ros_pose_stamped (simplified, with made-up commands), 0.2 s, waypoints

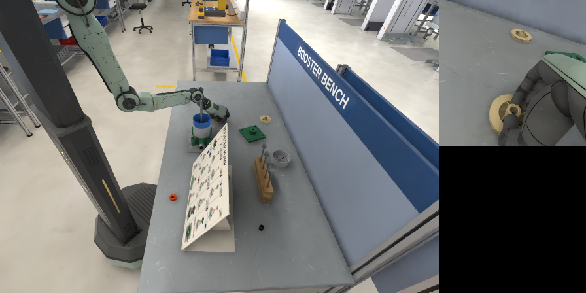R 604 -208 6, 29 15 -94, 55 -84 4, 7, tips 23 36 129, 24 74 131, 8 52 89, -14 48 80. Base. Camera -272 -892 808, 58 44 -68, 64 -77 4
pose: {position: {x: 0.6042, y: -0.2080, z: 0.0063}, orientation: {x: -0.944, y: -0.284, z: -0.164, w: 0.031}}
gripper: {position: 0.0074}
thumb: {thumb_x: 0.0226, thumb_y: 0.0365, thumb_z: 0.1285}
index: {index_x: 0.0238, index_y: 0.0736, index_z: 0.1309}
middle: {middle_x: 0.0076, middle_y: 0.0524, middle_z: 0.0892}
ring: {ring_x: -0.0138, ring_y: 0.0485, ring_z: 0.0798}
base: {forward: 0.0000, left: 0.0000, turn_left: 0.000}

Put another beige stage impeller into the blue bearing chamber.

pose: {position: {x: 0.6041, y: -0.2077, z: 0.0054}, orientation: {x: -0.944, y: -0.284, z: -0.164, w: 0.030}}
gripper: {position: 0.0035}
thumb: {thumb_x: 0.0226, thumb_y: 0.0405, thumb_z: 0.1265}
index: {index_x: 0.0248, index_y: 0.0686, index_z: 0.1279}
middle: {middle_x: 0.0076, middle_y: 0.0524, middle_z: 0.0872}
ring: {ring_x: -0.0138, ring_y: 0.0485, ring_z: 0.0778}
base: {forward: 0.0001, left: 0.0000, turn_left: 0.000}
